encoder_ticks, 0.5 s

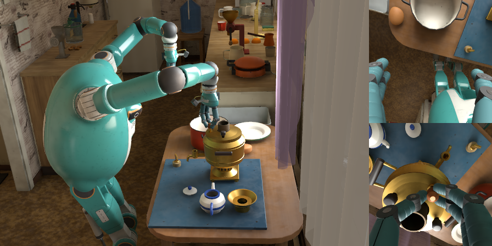R joints 115 54 -97 97 -69 76 125, 471 -121 258, -1 0 -100, -45 89 0, 8, tips 0 -13 145, 12 12 146, -12 13 147. L joints 107 79 -68 124 -65 95 -19, 348 205 350, 1 0 -100, 0 -100 0, 126, tips 0 75 145, 12 -74 147, -12 -74 147. Torso joints 474. Camera 232 -1825 1085, 7 90 -43, 99 -10 -6
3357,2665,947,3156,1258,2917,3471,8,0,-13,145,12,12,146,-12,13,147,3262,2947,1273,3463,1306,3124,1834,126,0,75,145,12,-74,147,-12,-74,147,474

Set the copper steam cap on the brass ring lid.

3344,2663,943,3162,1243,2898,3477,0,0,-2,141,12,5,144,-12,4,143,3262,2948,1272,3463,1306,3124,1834,126,0,75,145,12,-74,147,-12,-74,147,474
